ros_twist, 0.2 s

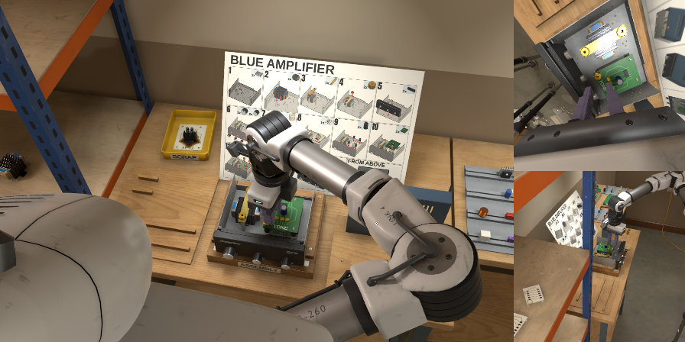R 644 -59 120, 1 1 -100, 97 -23 0, 25. Base. Camera 75 -190 961, 61 17 -77, 21 -98 -4

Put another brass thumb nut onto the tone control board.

twist: {linear: {x: -0.032, y: -0.147, z: 0.013}, angular: {x: -0.02, y: -0.01, z: 1.77}}
gripper: {position: 0.026}
cmd_vel: {linear: {x: 0.000, y: 0.000}, angular: {z: 0.00}}
